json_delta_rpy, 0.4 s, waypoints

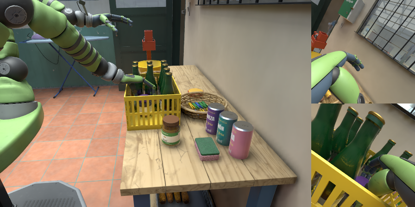R 659 141 88, 33 4 -94, 93 13 33, 62, tips 14 3 146, 23 80 144, 6 80 144. L 581 324 397, 85 -38 -35, -46 -88 -15, 118, tips 15 27 141, 23 -110 144, 6 -110 144. Camera 668 -722 485, 5 90 -44, 100 -7 -2

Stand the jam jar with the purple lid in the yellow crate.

{"right": {"position": {"x": 0.1, "y": -0.1, "z": -1.0}, "grip": 0.57, "thumb": {"thumb_x": 0.3, "thumb_y": -3.2, "thumb_z": -0.3}, "index": {"index_x": 0.0, "index_y": 3.1, "index_z": 0.1}, "middle": {"middle_x": 0.0, "middle_y": 3.2, "middle_z": 0.1}}, "left": {"position": {"x": 0.1, "y": -0.1, "z": 0.1}, "rotation": {"roll": 0.1, "pitch": -0.1, "yaw": 0.0}}}
